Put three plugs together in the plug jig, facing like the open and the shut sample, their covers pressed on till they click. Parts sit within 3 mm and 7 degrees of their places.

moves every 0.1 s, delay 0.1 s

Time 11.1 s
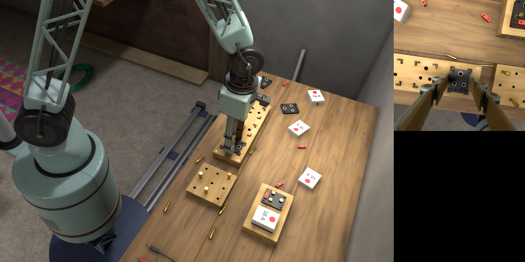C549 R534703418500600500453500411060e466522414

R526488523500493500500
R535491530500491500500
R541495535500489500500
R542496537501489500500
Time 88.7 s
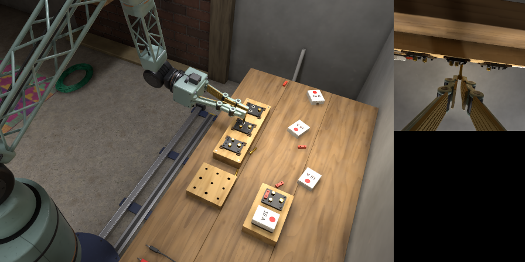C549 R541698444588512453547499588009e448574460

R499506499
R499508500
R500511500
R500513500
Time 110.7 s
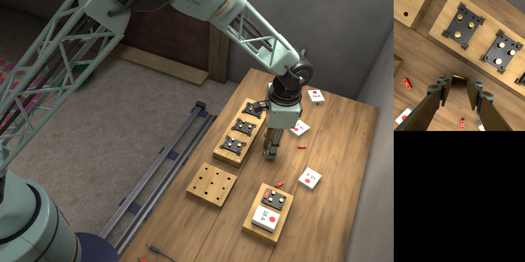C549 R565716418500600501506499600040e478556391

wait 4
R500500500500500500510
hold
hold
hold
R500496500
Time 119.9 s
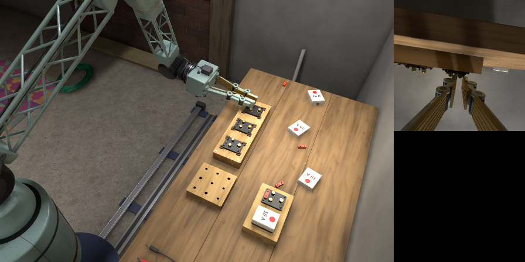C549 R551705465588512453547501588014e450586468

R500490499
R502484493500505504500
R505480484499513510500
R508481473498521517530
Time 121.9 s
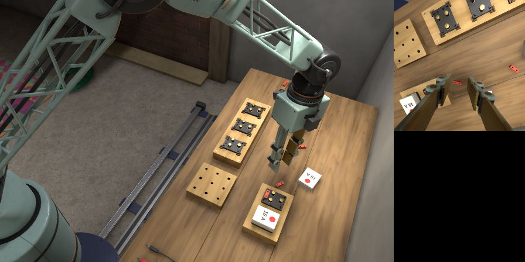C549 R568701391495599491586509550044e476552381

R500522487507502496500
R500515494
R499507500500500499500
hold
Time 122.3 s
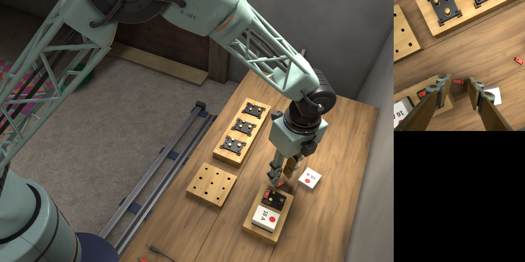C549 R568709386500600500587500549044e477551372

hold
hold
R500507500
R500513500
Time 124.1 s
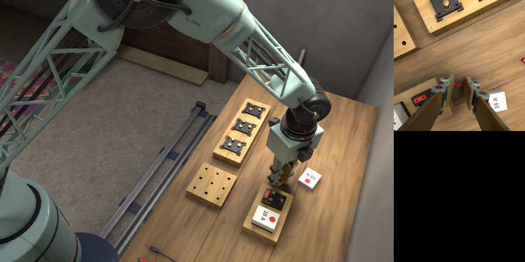C549 R568715386500600500587500549027e480553373

R499487501
R494476506500498500500
R487470511500495500500
R476468520500490500500
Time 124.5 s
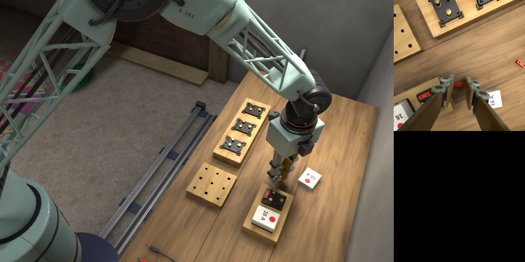C549 R565706388501600500586499552027e474547373

R468472527500487501500
R463478533500485501500
R460485535500484502500
R458492535500484502500
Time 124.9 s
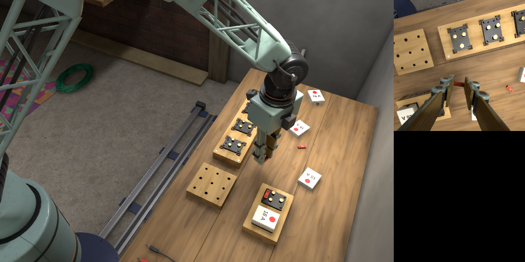C549 R550696401502600500573499569027e459537379

R459497535500484502500
R461501534500484502500
R463506531501485502500
R470510525501488502500
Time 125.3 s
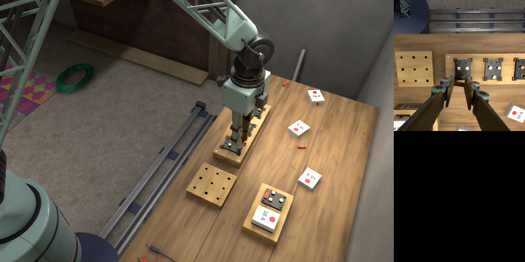C549 R535696414502600499557500582027e451533385

R478512519501492502500
R488513512501495502500
R494511505
hold
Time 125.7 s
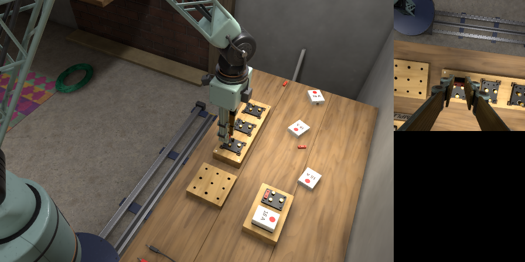C549 R527700421501600499547500588027e449532390

R500502500
R500500500
hold
hold
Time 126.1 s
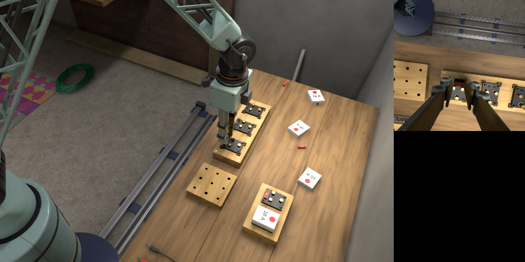C549 R527701421500600500548500588027e450533390

R500501500500499500500
R500502500
R500504500
R500504500
R500504500
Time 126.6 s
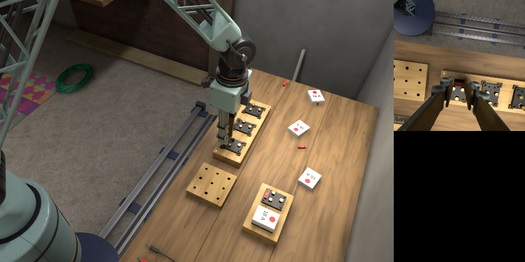C549 R526702421500600500547500588027e450533390

R500503500
R500503500
hold
hold
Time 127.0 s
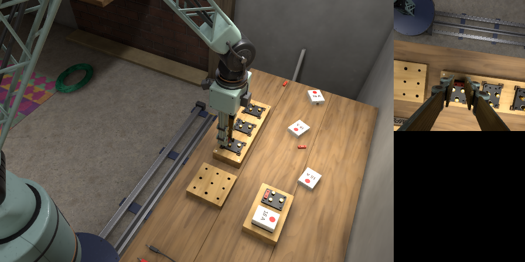C549 R526704421500600500547500588027e451534391

R500500500500500500510
R500500500500500500507
hold
hold
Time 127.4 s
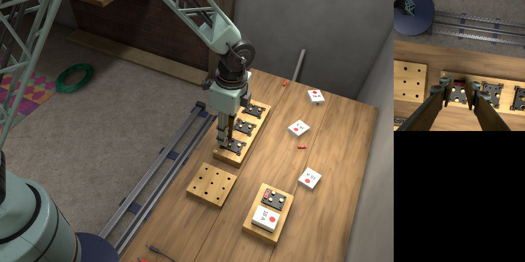C549 R526704421500600500547500588035e451534391

R501499500
R501494500
R504489500500501500500
R515485501500507500500
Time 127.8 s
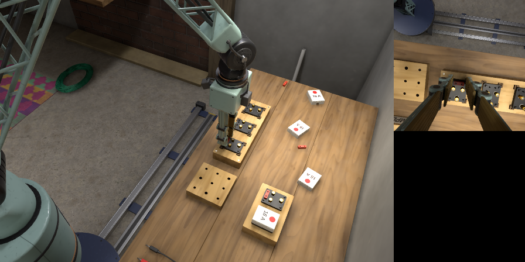C549 R527702421500600500547500588035e450533390

R530486501500513500510
R547490502500520501500
R559493503500526500500
R566499504500529500500
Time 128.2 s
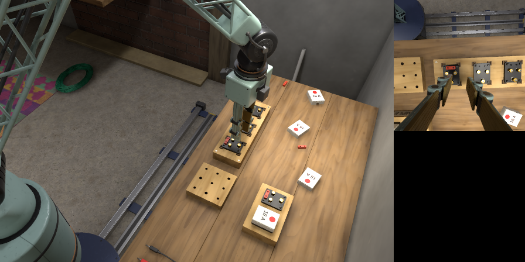C549 R542696422499600500566501575044e455536390

R567501503500529499500
R569506503500529498500
R566510504500529498500
R563515503500528497500
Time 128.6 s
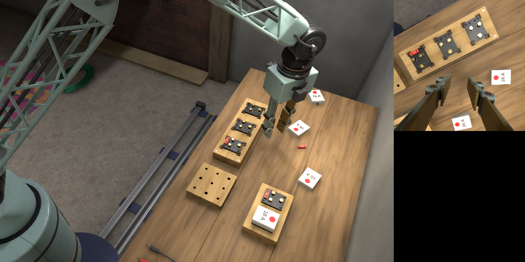C549 R570696423498600499591502540045e473551392

R557519503500525497500
R544521503501519497500
R531524502501513497500
R517520500500507497500
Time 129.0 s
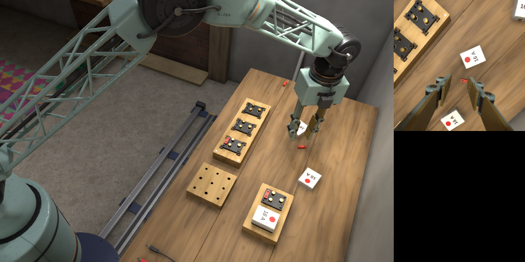C549 R593706425497600500600503507045e492573394

R508514500500503497500
R502507500
hold
hold
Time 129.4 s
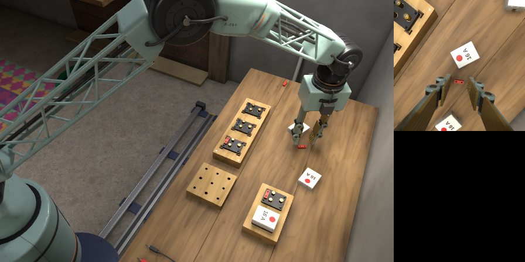C549 R595709425499600500600501504045e493575394

hold
R500507501
R500513501500500499500
R500515500
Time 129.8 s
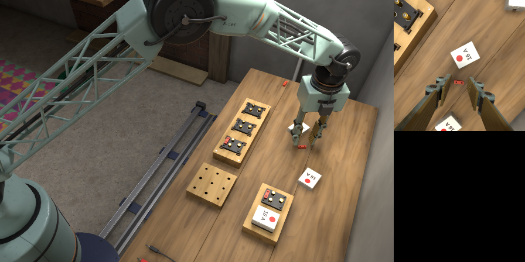C549 R595712425500600500600500504045e493575394

R500511500
R500506500
hold
hold
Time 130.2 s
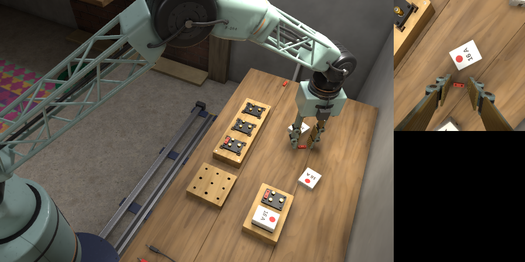C549 R595715425500600500600500504045e494576395

R500500500500500500473
hold
hold
hold
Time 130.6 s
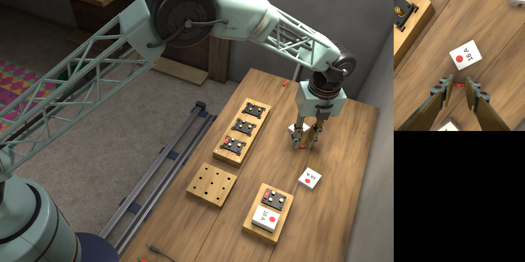C549 R595715425500600500600500504028e494576395

hold
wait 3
R500494500
R498486500500499500500
R491476503500495500500
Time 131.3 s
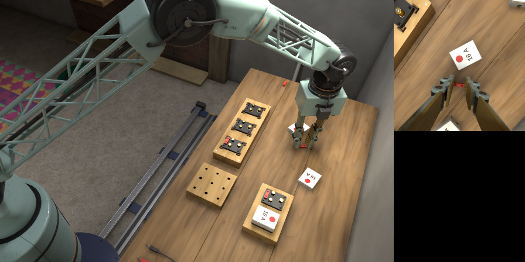C549 R595712425501600500600499505027e493575394

R481470506500490500500
R467467510500483500500
R454470514499477501500
R446478518499473502500
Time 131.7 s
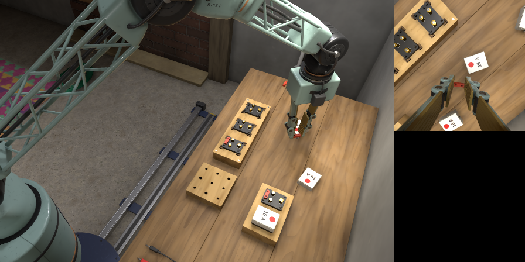C549 R582700429503600501596497528027e481560395

R442486518499470502500
R441492518499469503500
R441496518499470503500
R446502517500472503500
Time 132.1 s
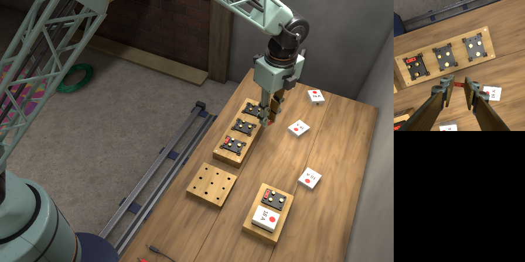C549 R557695436503600500574498567027e464545398

R451506515500475503500
R462510512500480503500
R471512510500485502500
R484512505500491502500
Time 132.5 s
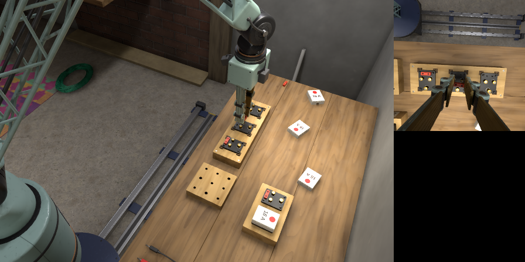C549 R539699442502600500550499586027e456540401

R492510502500495502500
R498506501
hold
hold
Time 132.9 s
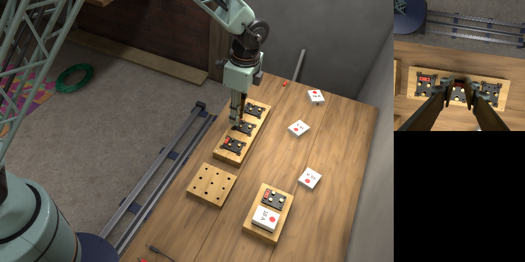C549 R537702442500600500546500589027e456541402

R500501500
R500503501
R500504501
R500504500
R500504500
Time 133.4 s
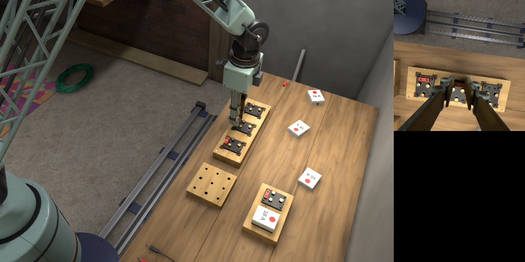C549 R537703442500600500547500589027e457542402

R500504500
hold
hold
R500501500500501500510
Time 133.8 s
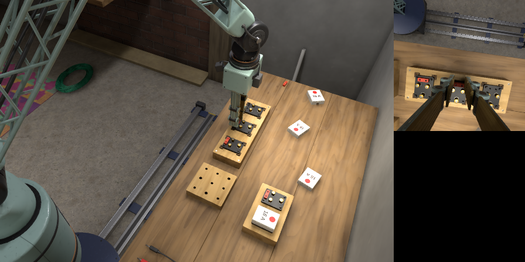C549 R537704442500600500547500589027e458542402

R500501500500501500507
hold
R500501500
hold
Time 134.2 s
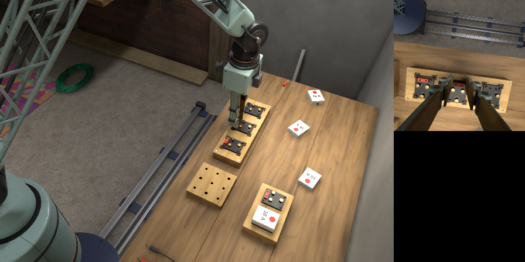C549 R537704442500600500547500588035e457542402

hold
R500500500
R500495500
R500489500
R500482500
R500479500
R500481500
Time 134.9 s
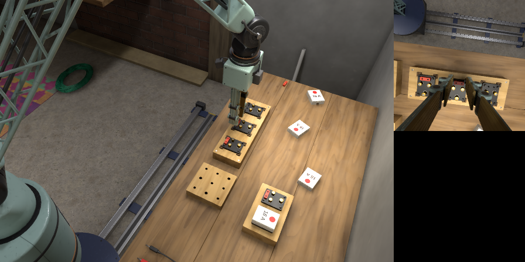C549 R537699442500600500547500588035e455540401

R500487500
R500495500
hold
hold
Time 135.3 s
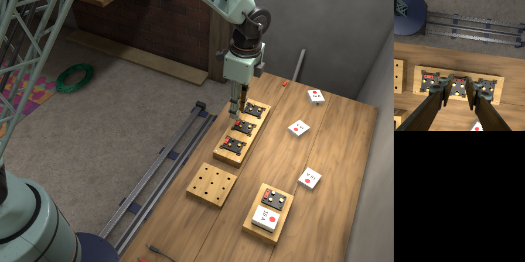C549 R537693442500600500547500588035e453538400

B501500500
B508500500
B521500500
B535500500
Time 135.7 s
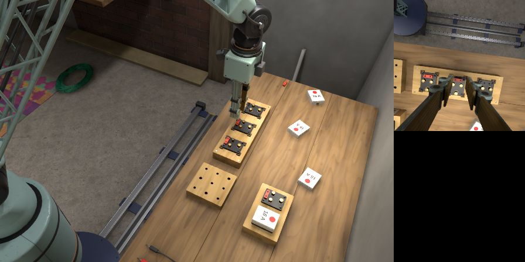C549 R539693445500600500547500588035e455538403

B547501500
B554501500
B555500501
B551500501
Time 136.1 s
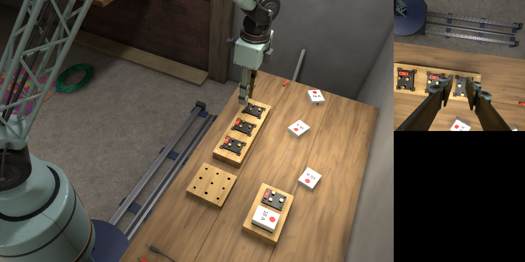C549 R549694465500600500547500588035e465538422

B542501500
B531501500
B516500500
hold
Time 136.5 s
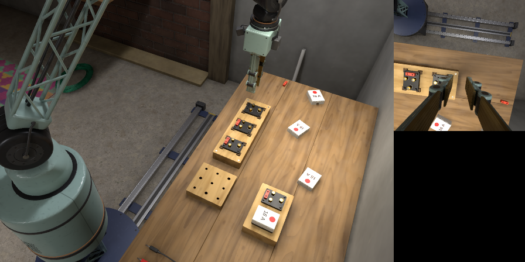C549 R556694478500600499547501588035e472538435

hold
hold
hold
hold
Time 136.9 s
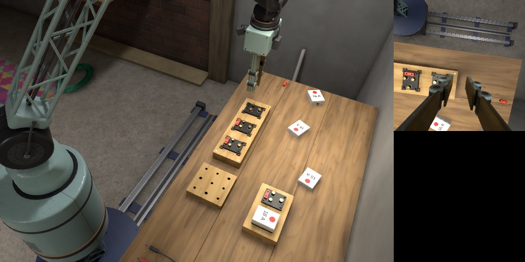C549 R555694477500600500547500588035e471538435

R504500504
R510499509500501500510
R520500517500502500500
R529501524500503500500
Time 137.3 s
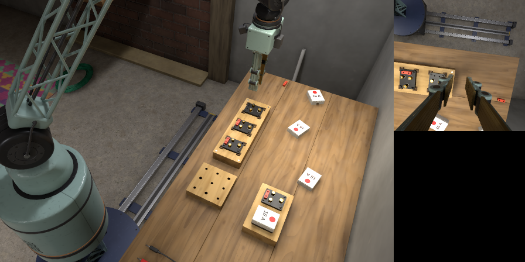C549 R558693480500600500548500588035e473539436

R538504530500504500500
R542506534500505500500
R543509535501505499500
R542513535501505498500
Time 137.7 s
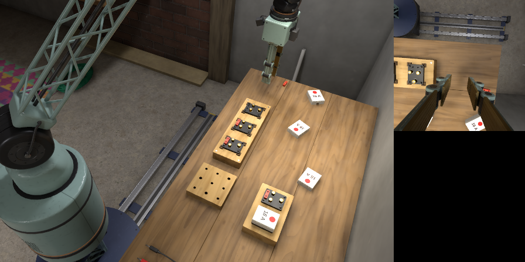C549 R577695495498600499554502584045e487555446

R540517532501504498500
R536521530502504498500
R527523522502503498500
R518523514
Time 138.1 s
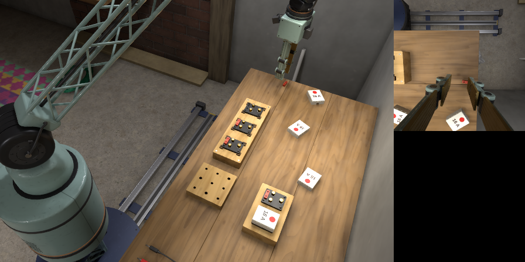C549 R590702506498600499559502581045e496569453

R509519507501501497500
R504513502
R500505500
R500501500501500499500
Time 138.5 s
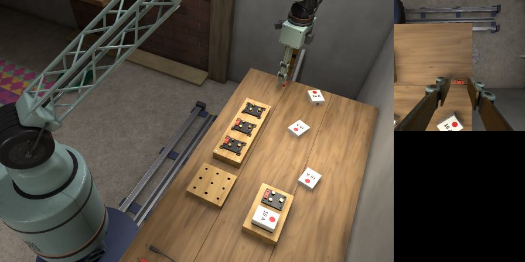C549 R594709509500600499560501580045e501576457

hold
hold
hold
hold
R501507499
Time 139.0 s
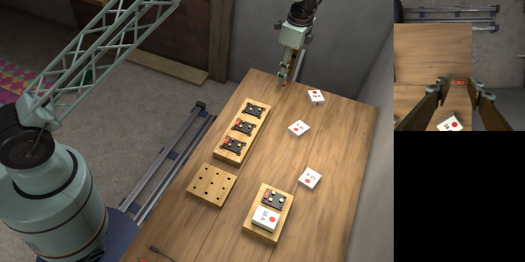C549 R594709509500600500560500580045e500575456

R501514499
R501516499
R500511500
R500505500
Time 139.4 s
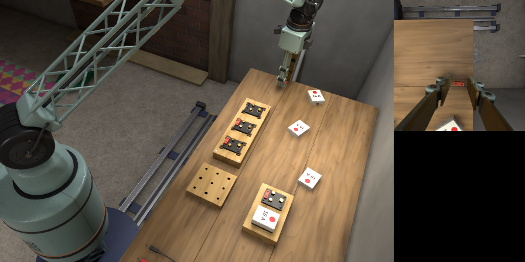C549 R594715509500600500560500580045e502578457

hold
hold
R500500500500500500473
R500500500
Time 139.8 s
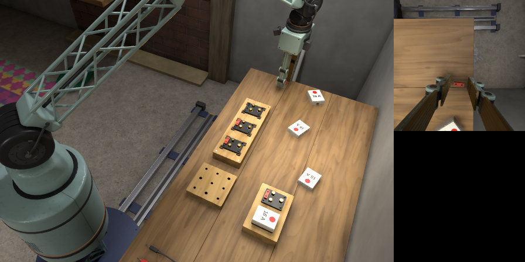C549 R594715509500600500560500580043e502578457

hold
hold
hold
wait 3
R500495500
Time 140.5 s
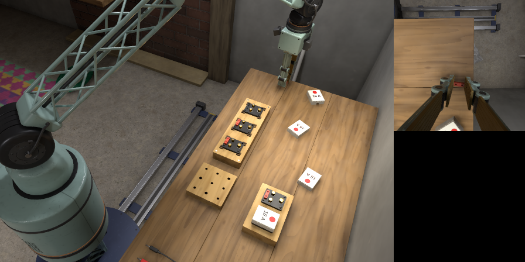C549 R594715509500600500560500580027e502578457

R499488498
R494479493500499500500
R487473487
R478471479500498500500
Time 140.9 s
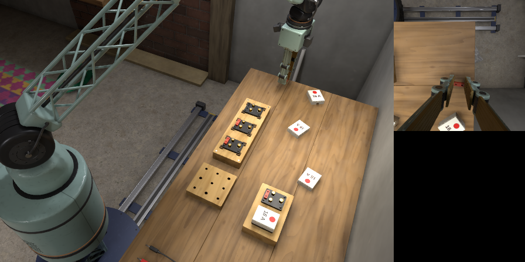C549 R591707506501600500559500581027e498571454

R470475471500497501500
R465481466500497501500
R464485464499497502500
R463490463498496502500
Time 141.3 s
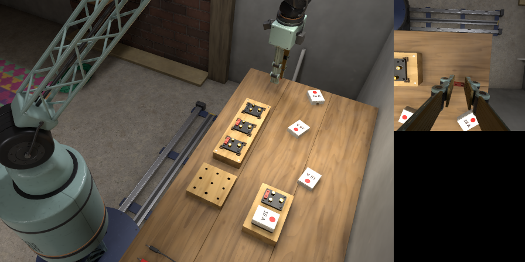C549 R579699494502600502556497583027e489557446

R463493463498496502500
R463496463499497502500
R463499463498497502500
R465503465498497503500
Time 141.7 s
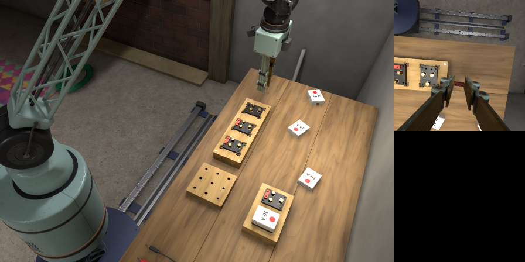C549 R562697476502600501551498586027e475541434

R468504468498497502500
R474507474499497502500
R480508481
R489509488
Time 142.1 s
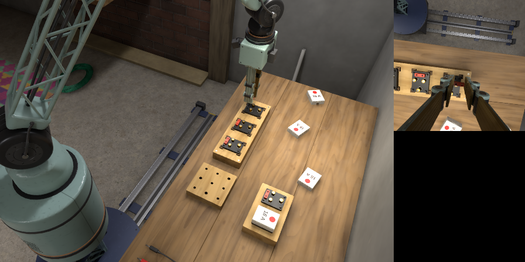C549 R550699465502600501548498588027e470535428

R494508494
R498505498499499501500
hold
hold
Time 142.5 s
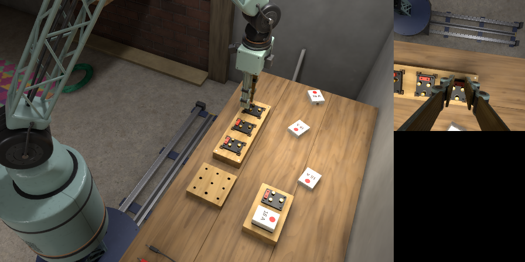C549 R549701463500600500547500588027e470535428

R500501500
R500502500
R500503500
R500504500
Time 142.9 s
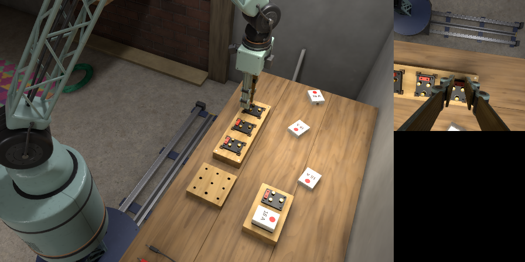C549 R549702463500600500547500588027e471535429

R500504500
R500503500
hold
hold
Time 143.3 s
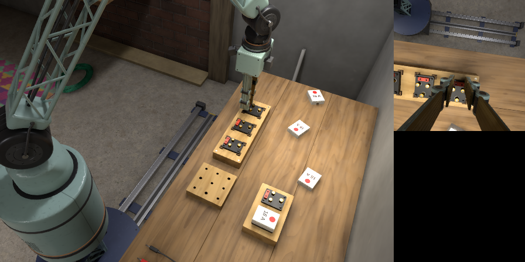C549 R549703463500600500547500588027e471536429

R500500500
hold
R500500500500500500510
R500500500500500500507
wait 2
R500499500
